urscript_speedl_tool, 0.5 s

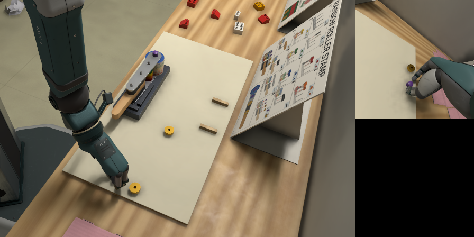R -80 735 401, 0 100 1, 69 1 -72, 11, tips 15 28 124, 15 65 126, 7 44 74. Base. Camera 763, 7 78 63, 100 -10 0

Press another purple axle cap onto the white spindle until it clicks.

speedl(in_tool([0.001, -0.001, 0.004, 0.00, 0.00, 0.00]), a=5)
rq_move(250)
set_thumb([0.001, 0.007, 0.000])
set_index([0.003, -0.015, 0.000])
set_middle([0.000, 0.000, 0.000])
set_base([0.000, 0.000, 0.000])
